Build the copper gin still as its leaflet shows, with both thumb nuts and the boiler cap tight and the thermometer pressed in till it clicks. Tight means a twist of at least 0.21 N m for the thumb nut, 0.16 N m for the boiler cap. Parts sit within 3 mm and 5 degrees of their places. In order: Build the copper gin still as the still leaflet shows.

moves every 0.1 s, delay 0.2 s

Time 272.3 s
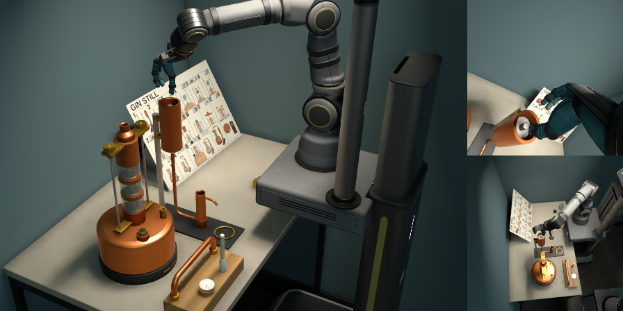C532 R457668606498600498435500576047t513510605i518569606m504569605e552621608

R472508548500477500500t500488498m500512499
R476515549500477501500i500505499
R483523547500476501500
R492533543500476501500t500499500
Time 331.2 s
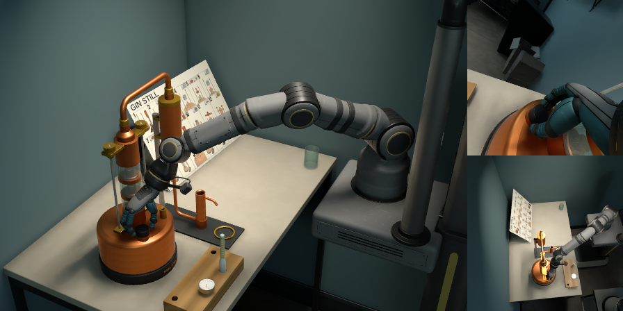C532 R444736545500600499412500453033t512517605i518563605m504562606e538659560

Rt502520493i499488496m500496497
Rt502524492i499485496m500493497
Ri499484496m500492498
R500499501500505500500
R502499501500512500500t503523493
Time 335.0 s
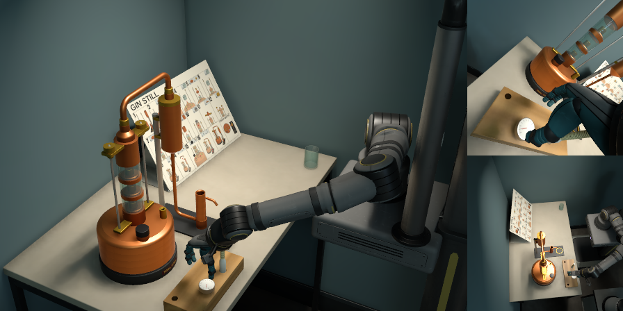C532 R482749521499600499433500574060t512503604i517576605m503576605e576678512

hold
hold
hold
R500500501
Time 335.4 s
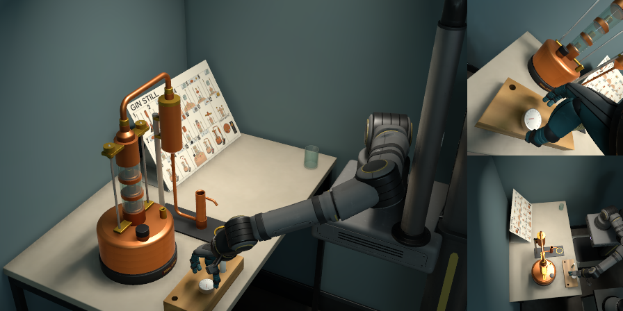C532 R484754521499600499434500575060t512503604i517576605m503576605e577680512

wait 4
R499500501
hold
hold
hold
R499512501t500505500i500498500m500497500
R499521501t500511500i500492500m500491500
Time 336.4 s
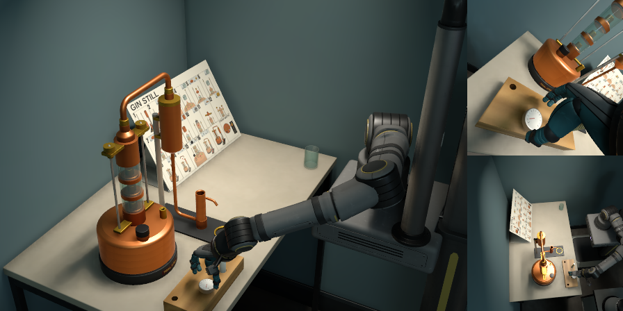C532 R483754521499600499434500575060t512503604i517576605m503576605e577681512

R499521501t500514500i500489500m500488500
Rt500512500i500489500m500488500
Rt500511500i500488500m500488500
Rt500501500i500499500m500501500
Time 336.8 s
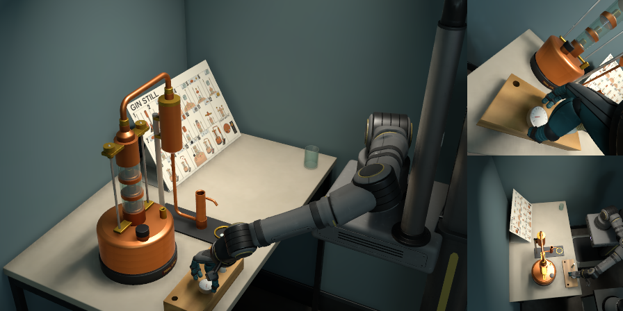C532 R483759521499600499434500575045t512511604i517569606m503569605e576683512

Rt501511498i500495499m500499499
Rt502523494i500489497m501496498
Rt502527492i500485496m501492498
hold
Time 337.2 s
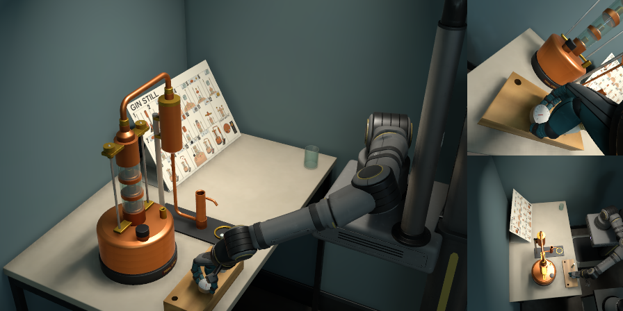C532 R483760521499600499434500575035t513516604i518563605m503564605e576684512

Rt503529491i499481495m500488497
hold
hold
Rt504530490
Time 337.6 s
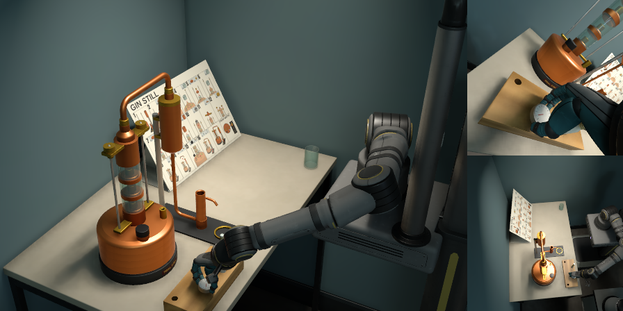C532 R483760521499600499434500575033t512517604i518562605m504563605e576684512

R500497501
R500492501
R500486501
R500481501
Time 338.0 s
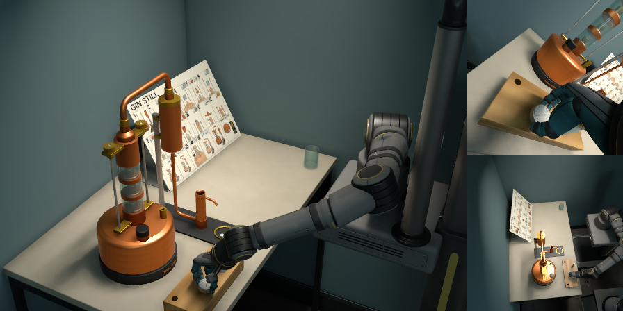C532 R483760521499600499434500575032t513517604i518561605m503562605e576684512

R499477503
R498475506
R495470513e502486501
R492464524501498500500
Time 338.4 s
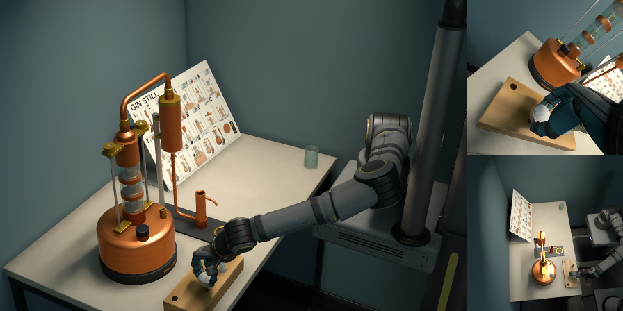C532 R483754521499600499434500575032t513517604i518562605m503562605e576681512

R487459536
R482457545500497499500
R477459551500497499500
R472463555
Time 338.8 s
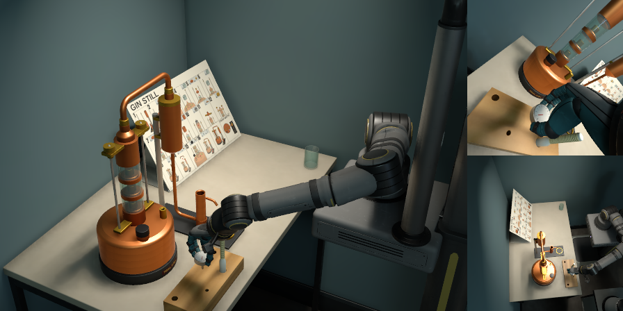C532 R480742529499600500433500574032t513517604i518562605m503562605e576674513

R466467555
R462469554
R459471551500502501500
R458472547500503501500
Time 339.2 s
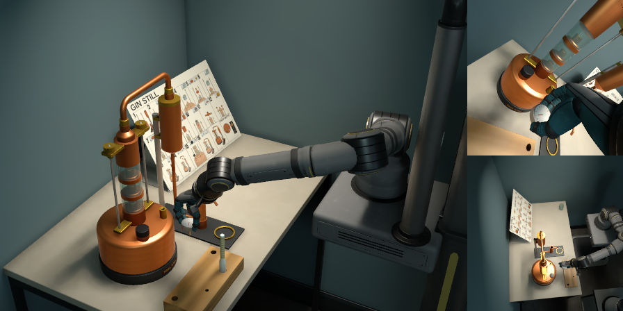C532 R471730546500600499431500572032t513517604i518562605m503562605e568665519

R463478539500503501500e465504526
R471486530500503501500e472507521
R481494520e481507514
R489500512e489505508
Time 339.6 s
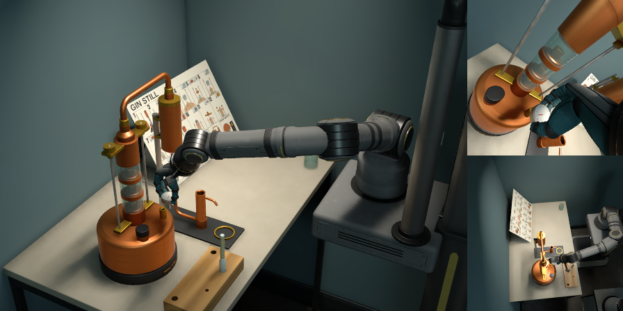C532 R458722561500600500433500574032t513517604i518562605m503562605e555663528

Re495504503
hold
hold
R500500501
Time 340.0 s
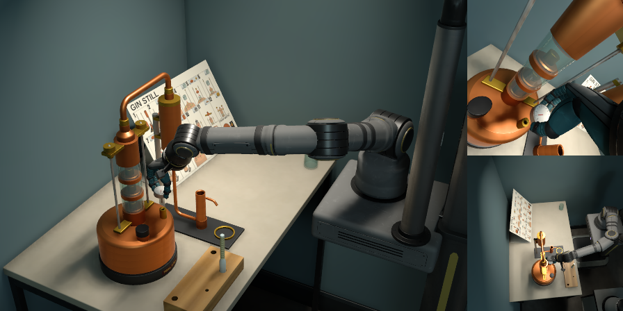C532 R454722565499600499434500575032t513517604i518562605m503562605e551665532

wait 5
R501501500
R501502500499500499500
R501505500
R501507501
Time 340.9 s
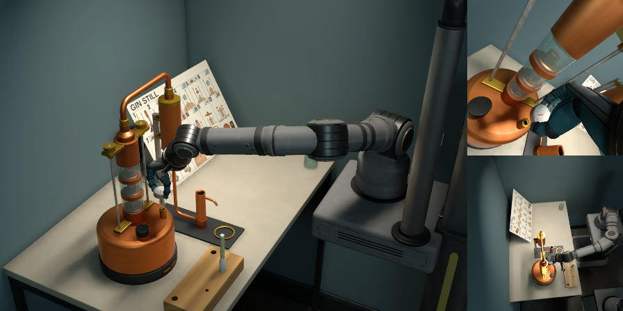C532 R454722565499600500434500575032t513517604i518562605m503562605e550665532

R501510501500500500500
R500512501t502530490m501490497
R500515501
R500516501
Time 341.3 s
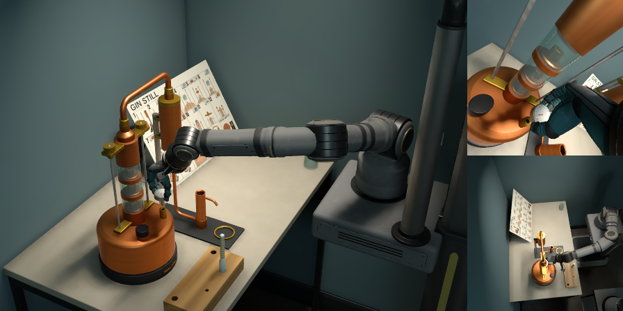C532 R454724565500600499434501575032t513517604i518562605m503562605e550666532

R500516501
R501515501
R501516501
R501513501
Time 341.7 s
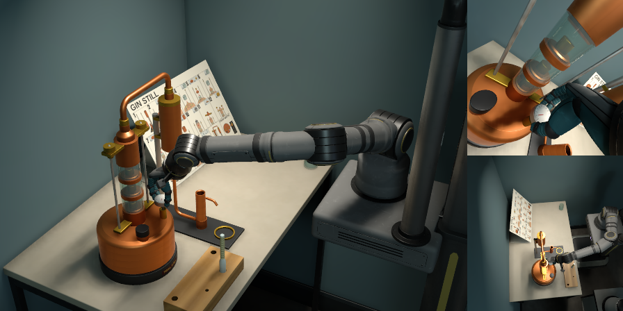C532 R454728565499600499434500575032t512517604i518562605m503562605e550668531

R500512501
hold
hold
hold
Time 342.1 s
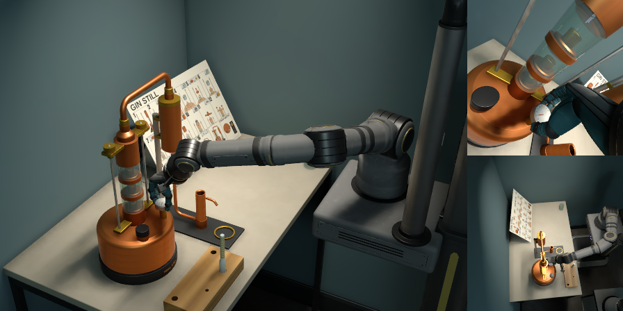C532 R454732565499600499434500575032t512517604i518562605m504562605e549669531

R501503501t502516497i499491498m500495499
R501500501t500501500i500500501m500499500
R501500501500500500500t500499500i500501500m500501500
R500498501t500498500i500501500m500501500
R500489501t500498500i500501500m500502500
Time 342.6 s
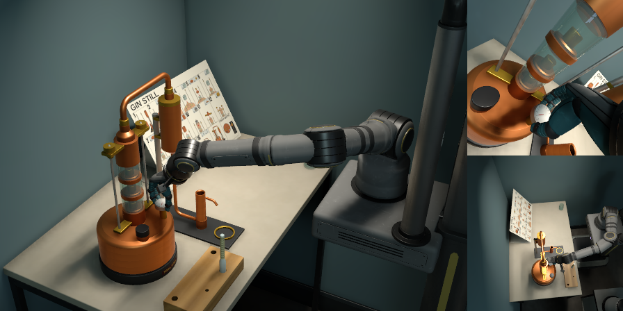C532 R454732565499600499434500575034t512516604i518563605m503563605e549669531

R501479502500499500500t500498500i500502500m500502500
R507476504t500491500i500508500m500509500
R516481506t501487500i500513500m500513500
R530492511t501484500i500517500m500517500
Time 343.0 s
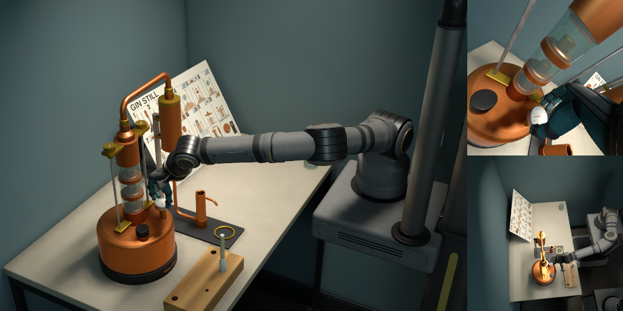C532 R455728565499600499434500575039t512513604i518565606m503566605e550667531

R543501517500501500500t501488500i500512500m500511500
R554510523500502499500m500505500e532478486
R559515529500503499500e531479489
R559519536500504499500
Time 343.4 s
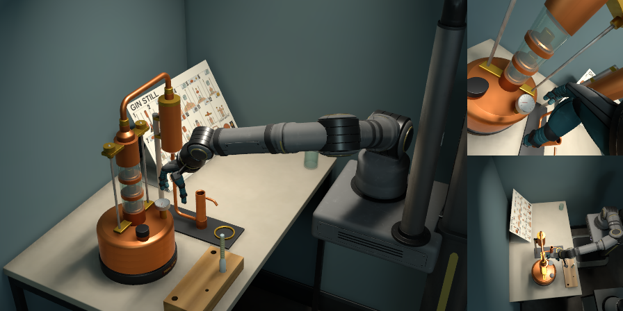C532 R465725568498600499434500575073t513497605i518583606m503582605e556661529

R557519543500504500500
R553520549500504500500
R550519553501504499500
R547519556501504499500
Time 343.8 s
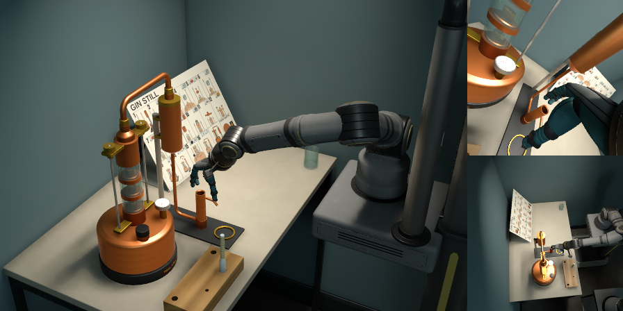C532 R484731580498600499437500577075t513496605i518583606m503583605e565653527

R545519557500503499500
R542519558500503499500
R540518557500503499500
R536515554500503500500
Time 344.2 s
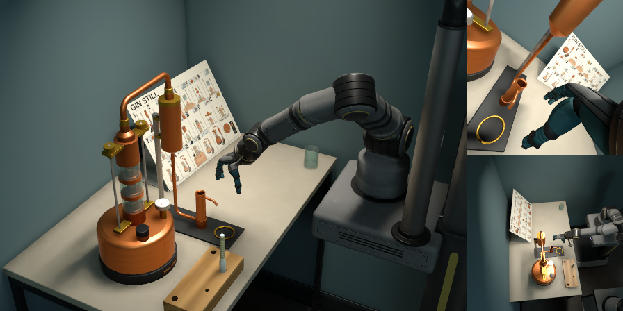C532 R498737595499600499439500580075t513496605i518583606m503583605e564642537

R533513550500503500500
R531511547
R530511546
R531511546
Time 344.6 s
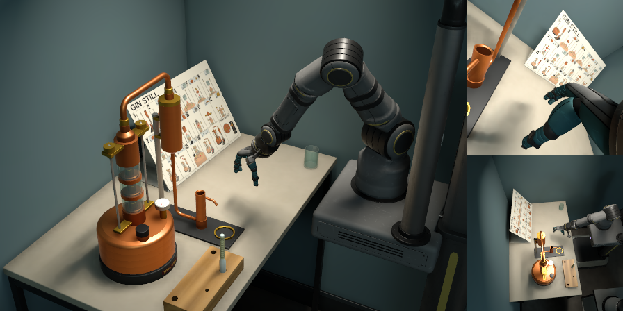C532 R512743615499600499442500582075t513496605i518583606m503583605e560633560

R533511548
R535510550
R538510552
R541509554500498500500
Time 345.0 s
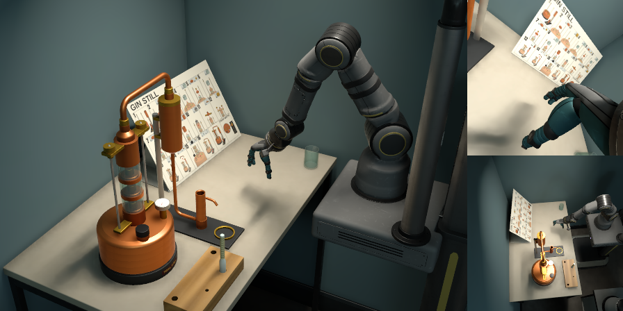C532 R522747630500600500443500582075t513496605i518583606m503583605e561630579

R545508556500497500500
R548506556500494500500
R550503555500492500500
R552501553500490500500e542507542
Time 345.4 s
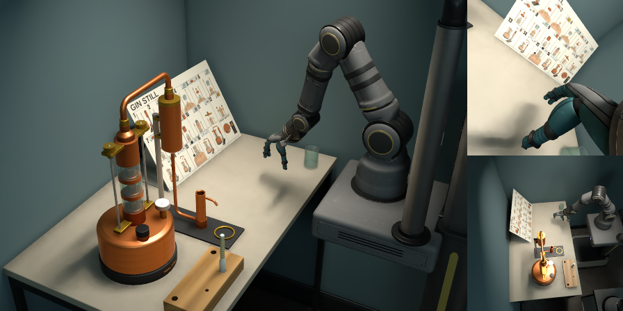C532 R534750645500600499441500581075t513496605i518583606m503583605e566632596

R553499552500488500500e544508537
R553500549500487500500e540511533
R550503544500486500500
R540508533500488500500
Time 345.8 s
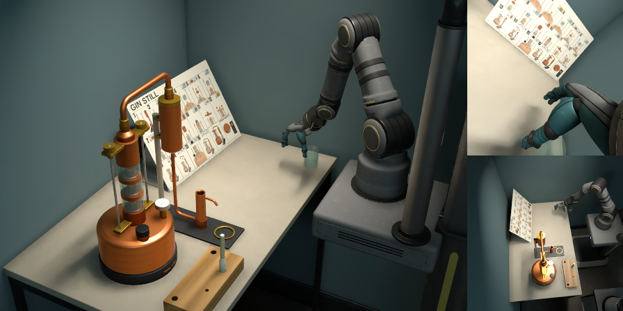C532 R550750662499600499433500574075t513496605i518583606m503583605e579634611

R527511522500491499500
R515511512
R507508506
R503505503500499500500
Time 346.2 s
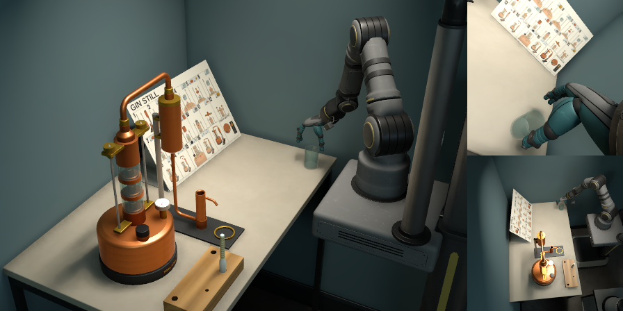C532 R565753675499600499423500564075t513496605i518583606m503583605e588639619

hold
hold
hold
hold
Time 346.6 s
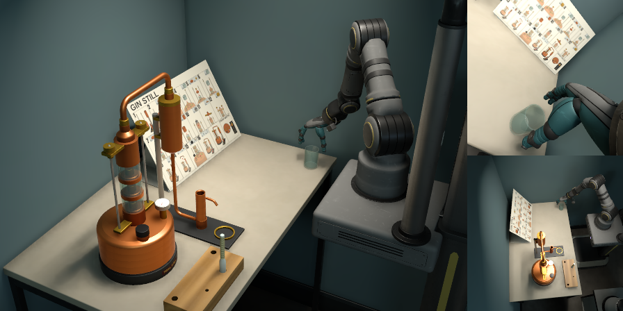C532 R566755676499600499422500563075t513496605i518583606m503583605e589641622

hold
hold
R499500499
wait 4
R499512500t500505500i500496500m500494500
R498523499t500511500i500490500m500489500
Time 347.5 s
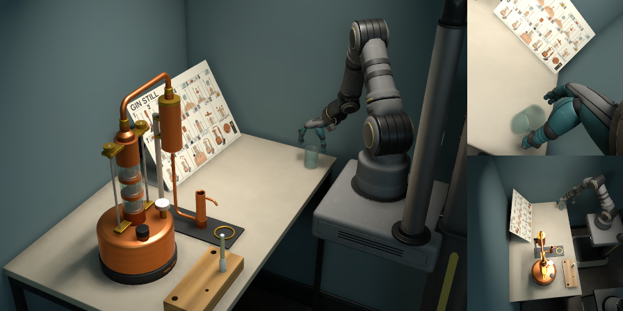C532 R566755676499600499422500563075t513496605i518583606m503583605e589641622

R498523499t500511500i500490500m500488500
R498514500t500510500i500491499m500488500
Rt500510500i500491500m500488500
Rt500511500i500490500m500493500
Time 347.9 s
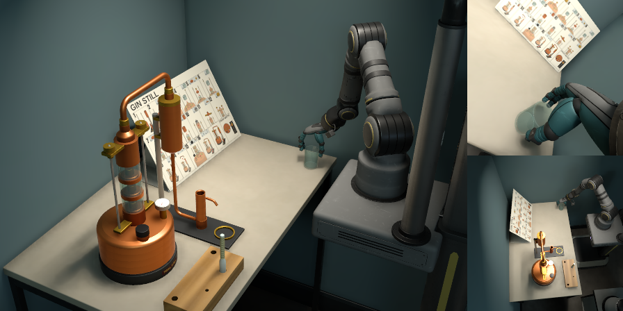C532 R566761676499600499422500563054t513506605i518573606m503572605e588644625

Rt500509500i500493500m500495500
Rt500497500i500495500m500500499
R500500500t500501499i500497499m500498499
Rt500506499i499495499m500496499
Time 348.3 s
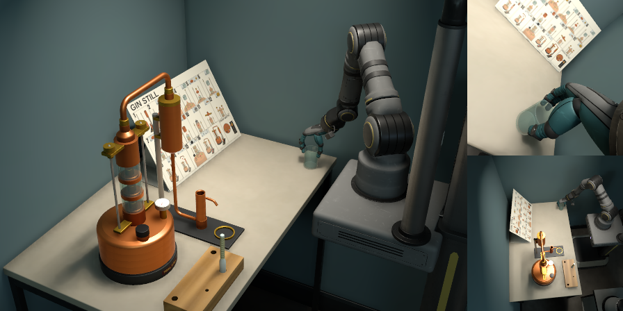C532 R565761676499600499422500563041t513511605i518565606m503565606e588645625

Rt501513498i499494499
hold
R499493500500498500500t500513498i500493499m501495499
R499482500500493500500
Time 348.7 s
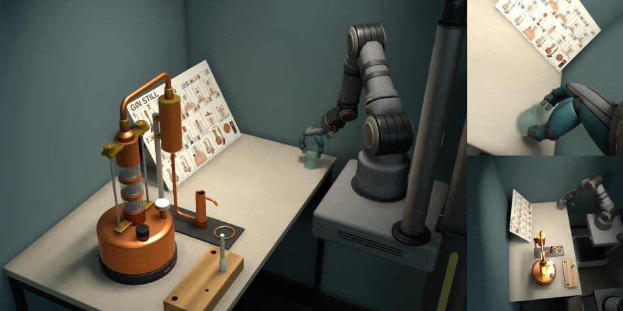C532 R565761676499600499422500563040t513511604i517564605m503564605e588645625

R498472499500488500500t500511499
R497467496500484500500
R491467488500481500500
R481468477500479500500
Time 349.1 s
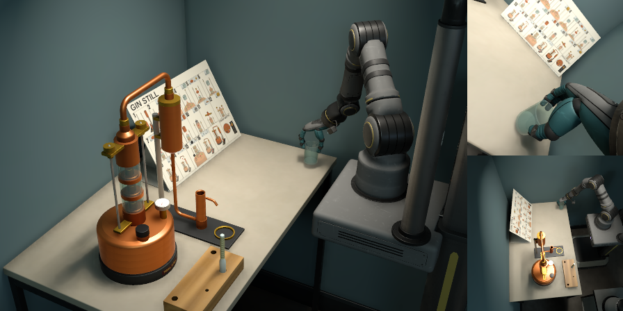C532 R565756675499600499417500556040t513511604i518564605m504564605e588643623

R471471465500477500500
R464474455500478500500
R461478448499478500500
R460482443499478500500
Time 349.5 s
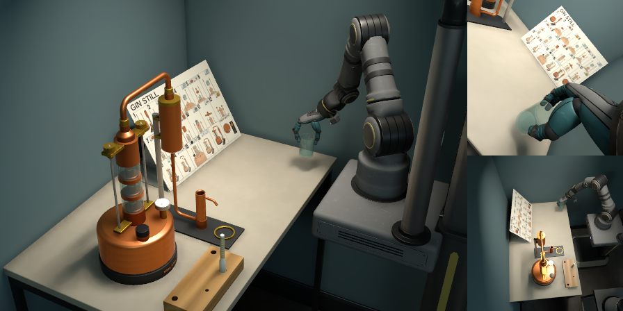C532 R559745668499600500406499535040t513511604i518564605m504564605e587636617

R462486439499477500500
R465489436500476500500
R468492434500475500500
R471495433499475500500
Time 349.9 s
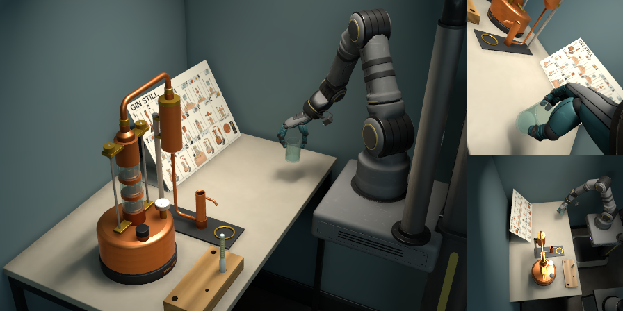C532 R546739649500600499401500510040t513511604i518564605m504564605e585630607

R472498433499475500500
R473500433499475500500
R473502434500475500500
R471505435500475500500
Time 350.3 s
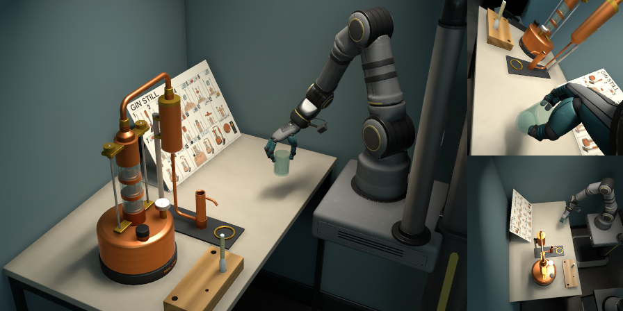C532 R536738627500600499402500482040t513511604i518564605m504564605e583626599

R468508437499475500500
R464511439499476500500e479508504
R459516443499477500500e472514510
R455520448500478500500
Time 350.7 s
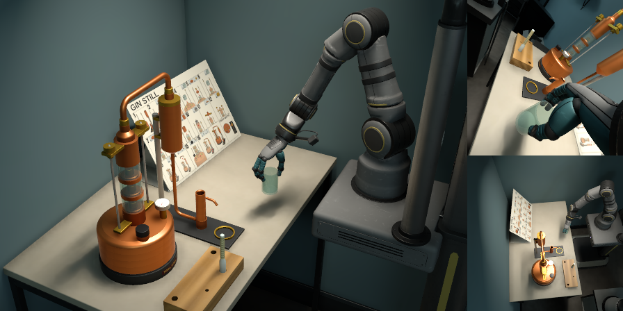C532 R525740606501600500411500454040t513511604i518564605m504564605e579626595

R453524454500479500500
R453527459500481501500
R459527467499485501500
R470523477499489501500
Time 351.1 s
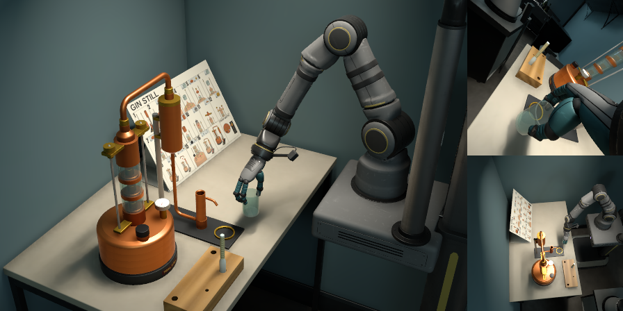C532 R511747589501600500425501433040t513511604i518564605m504564605e569631598

R481517487t502512499m500495499
R490511494500497500500
R495506497
hold
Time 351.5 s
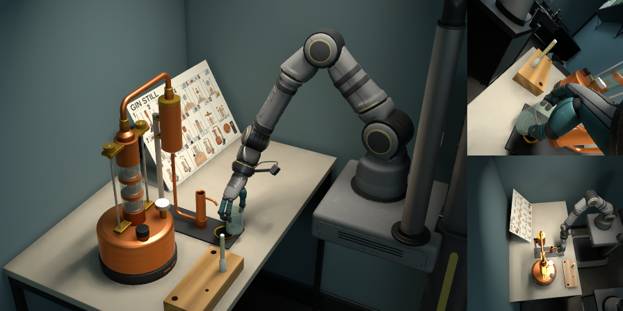C532 R501754581501600499434500425040t513511604i518564605m504564605e557640600

hold
R500500501500500501500
hold
Rt499512498m500495499
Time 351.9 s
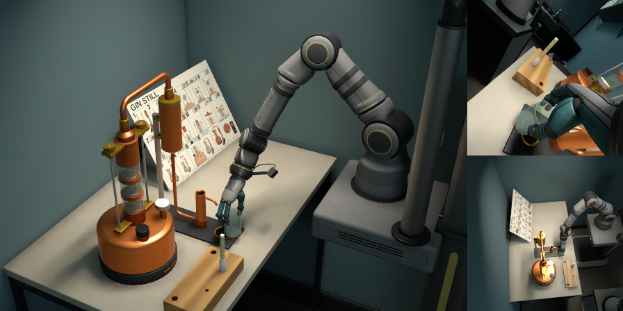C532 R500755580501600499435500424040t514511605i518564605m504564605e555642600

hold
hold
hold
hold
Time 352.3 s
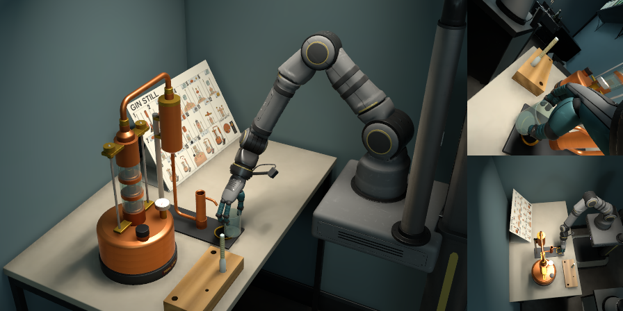C532 R500755581500600499435500424040t513511604i518564605m503564605e555642601

hold
hold
hold
R501499501
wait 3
R497500502
R494501504
R490502506501500501500
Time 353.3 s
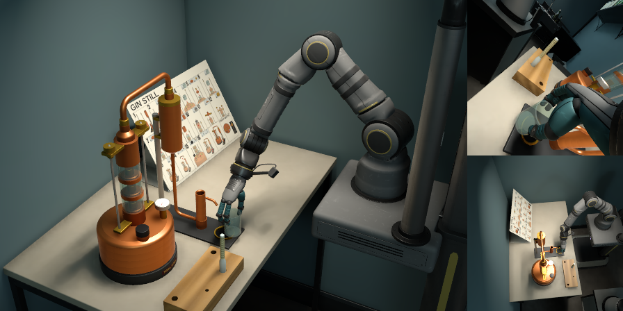C532 R500755581500600499435500424040t513511604i518564605m503564605e556642601

R488502508
R488502507
R490503506
R493506505500500501500
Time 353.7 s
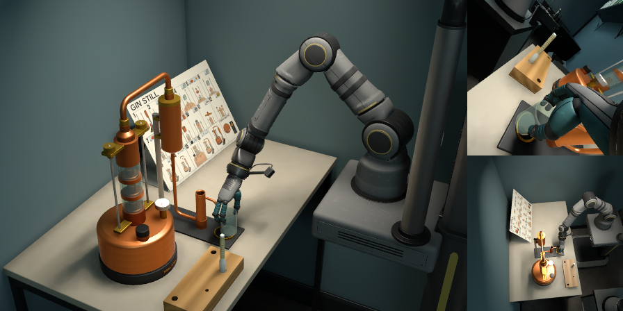C532 R497756583500600500435500424040t513511604i518564605m503564605e554643601

R496508503
R499508502
R500507501
hold
